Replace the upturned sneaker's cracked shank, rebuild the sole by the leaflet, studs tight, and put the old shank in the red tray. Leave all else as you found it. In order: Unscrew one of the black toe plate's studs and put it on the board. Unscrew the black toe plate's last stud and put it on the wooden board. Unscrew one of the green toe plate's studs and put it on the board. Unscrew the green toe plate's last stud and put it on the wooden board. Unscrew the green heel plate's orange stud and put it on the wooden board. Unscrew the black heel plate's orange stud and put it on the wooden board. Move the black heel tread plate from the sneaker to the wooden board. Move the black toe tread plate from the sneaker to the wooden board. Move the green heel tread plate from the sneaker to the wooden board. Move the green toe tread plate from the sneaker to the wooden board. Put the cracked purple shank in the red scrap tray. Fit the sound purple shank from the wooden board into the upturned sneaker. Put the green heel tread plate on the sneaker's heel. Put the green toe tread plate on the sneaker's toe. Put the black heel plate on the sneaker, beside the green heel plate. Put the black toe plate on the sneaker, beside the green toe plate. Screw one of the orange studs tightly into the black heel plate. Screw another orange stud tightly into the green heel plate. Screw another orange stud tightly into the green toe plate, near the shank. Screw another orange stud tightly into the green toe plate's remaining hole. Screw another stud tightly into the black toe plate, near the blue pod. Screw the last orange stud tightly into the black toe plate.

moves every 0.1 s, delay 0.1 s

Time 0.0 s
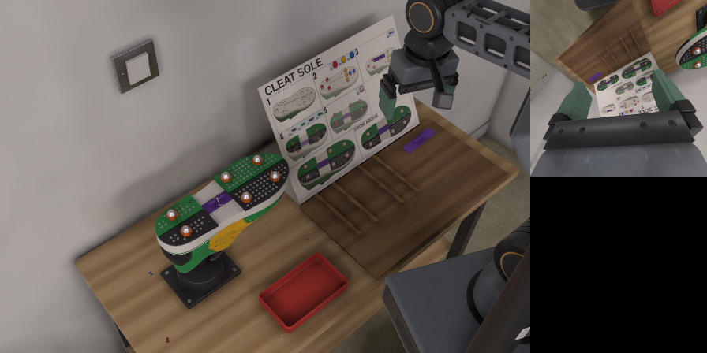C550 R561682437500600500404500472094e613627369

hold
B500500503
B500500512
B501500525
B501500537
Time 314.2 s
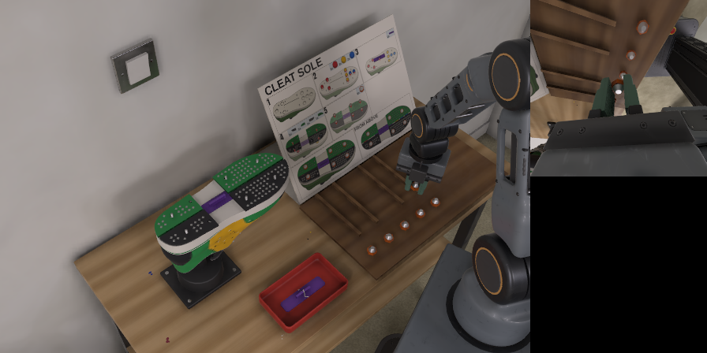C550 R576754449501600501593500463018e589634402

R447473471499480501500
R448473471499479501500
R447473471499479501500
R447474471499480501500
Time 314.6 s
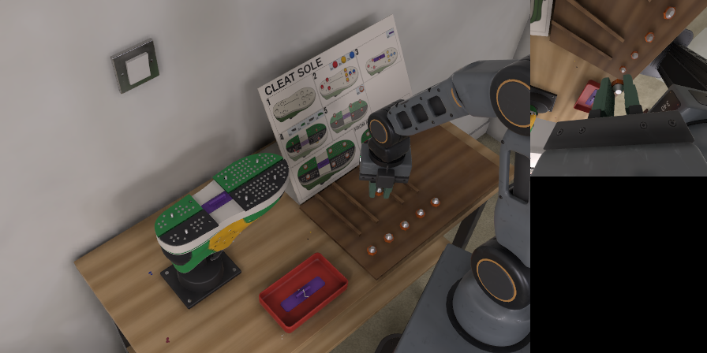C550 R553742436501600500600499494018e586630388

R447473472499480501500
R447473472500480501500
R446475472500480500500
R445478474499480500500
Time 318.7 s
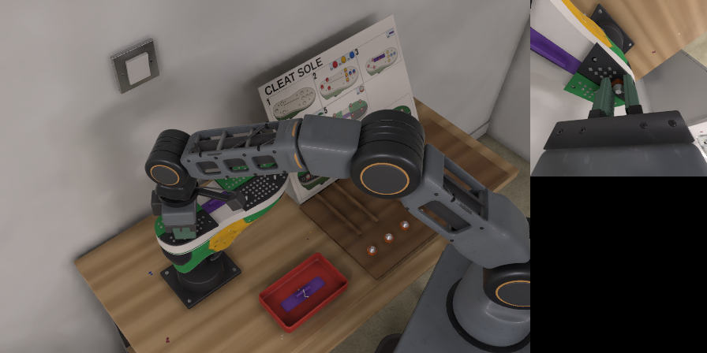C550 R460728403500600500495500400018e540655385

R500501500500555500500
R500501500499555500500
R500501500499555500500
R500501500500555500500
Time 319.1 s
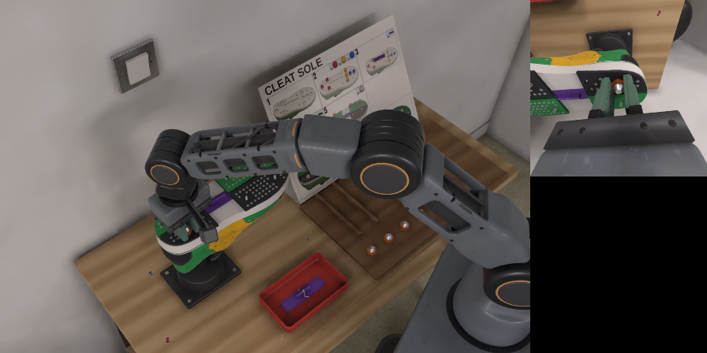C550 R460728403500600500422500437018e540655385

R500501500500555500500
R500501500500554501500
R500501500500555501500
R500501500499555500500
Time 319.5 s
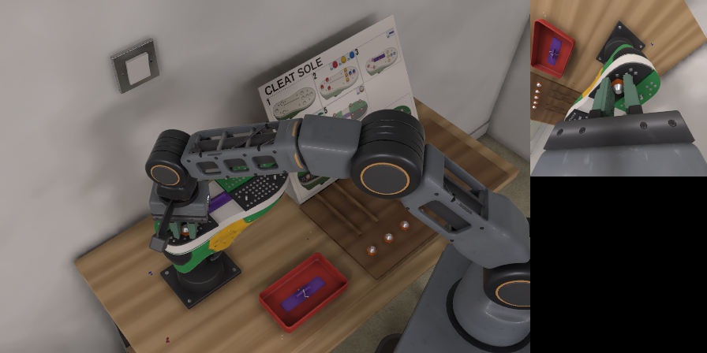C550 R460728403500600500401500516018e540655385

R500501500499555500500
R500501500500555501500
R500501500500555500500
R500501500500555500500
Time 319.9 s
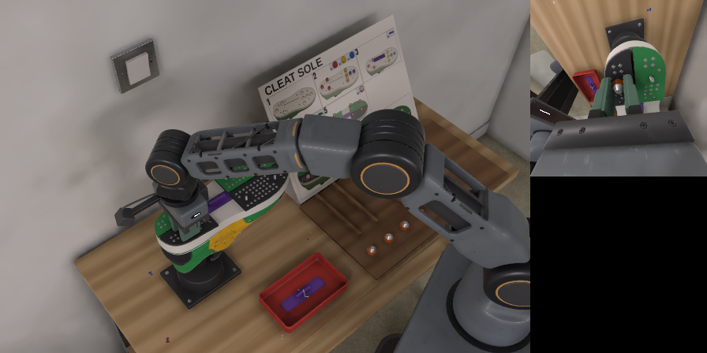C550 R460728403500600500447500585018e540655385

R499501500500551501510
R499501500500531500509
R499501500500510500500
hold
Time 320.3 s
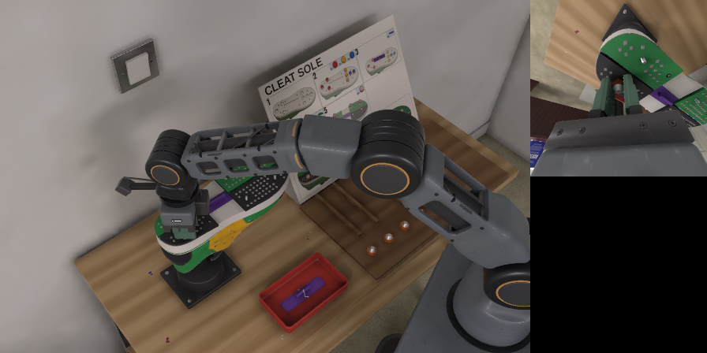C550 R460728403501600500504500600018e540655385

hold
hold
R500500500500496500500
R500500500500476500500
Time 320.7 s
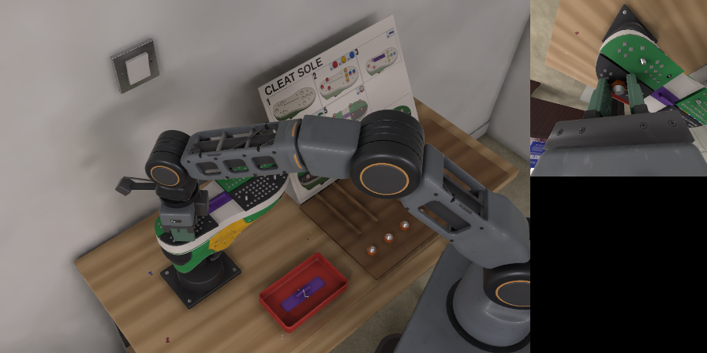C550 R460729403500600500503500600027e540655385

R500500500500455500500
R501499500500445500500
R500500500500443500500
R500500500500443500500
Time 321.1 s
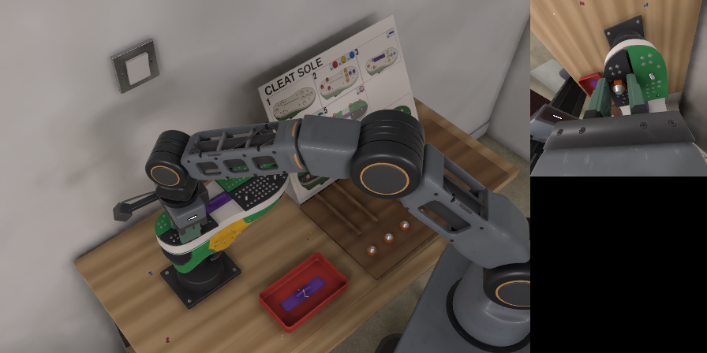C550 R460729403500600500440500580027e540655385

R500500500500443500500
R500499500500443500500
R500500501500444500500
R500500501500444500500
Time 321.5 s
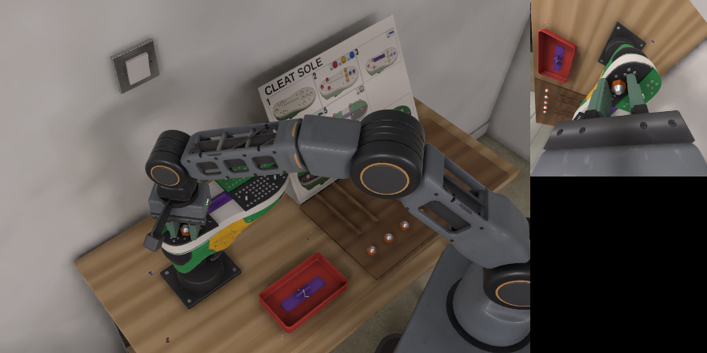C550 R460728403500600500400500505027e540655385

R500500500500443500500
R500499500500443500500
R500500500500444500500
R500500500500443500500
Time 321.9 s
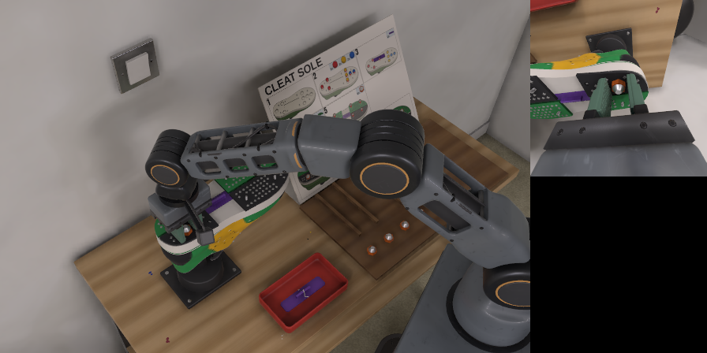C550 R460728403500600500432500426027e540655385

R500500500501443500500
R500500500501443501500
R500500500500444500500
R501499500500444500500
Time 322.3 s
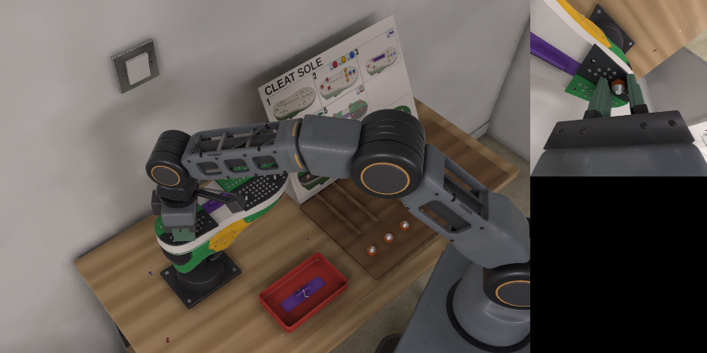C550 R460728403499600500513500401027e540655385

R500500500500444500500
R500500500500443500500
R500500500501443500500
R500500500501444500500
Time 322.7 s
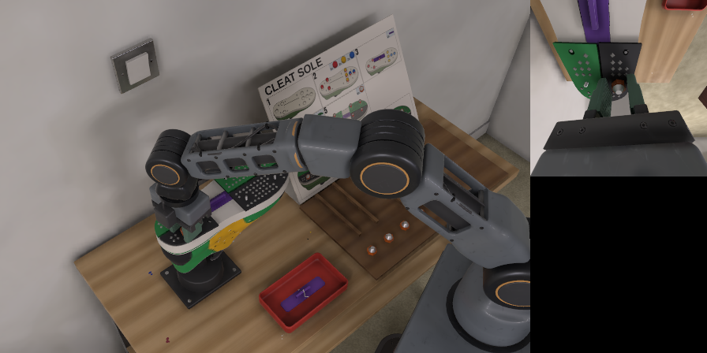C550 R460728403500600500584500446027e540655385

R500499500500444500500
R500500500500443500500
R500500500500447500473
R500500500500468500500
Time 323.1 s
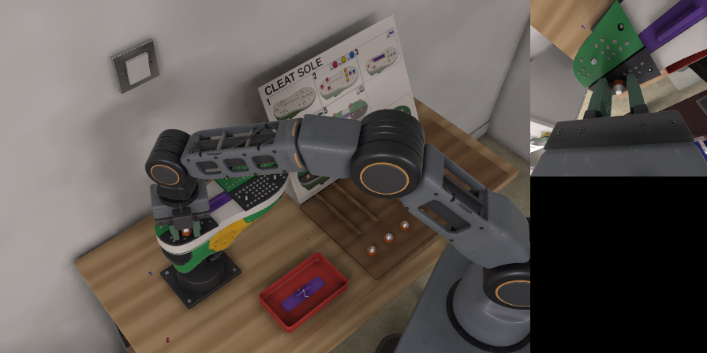C550 R460728403500600500596500529027e540655385

R500500500500489500500
hold
hold
hold
